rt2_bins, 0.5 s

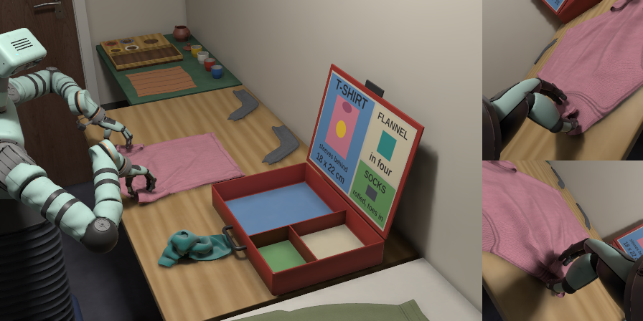R 462 -160 811, 5 0 -100, 96 27 5, 41, tips 13 12 104, 18 66 105, 3 66 105. L 466 145 812, 6 0 -100, -96 28 -6, 40, tips 13 -13 104, 18 -66 105, 4 -66 105. Base. Camera 138 -1792 1882, 32 80 -51, 92 -38 -2

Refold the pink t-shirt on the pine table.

0 126 127 129 128 128 128 126 128 128 128 128 128 128 128 128 128 126 129 129 128 128 128 128 128 128 128 128 128 128 128 128 128 128 128 128
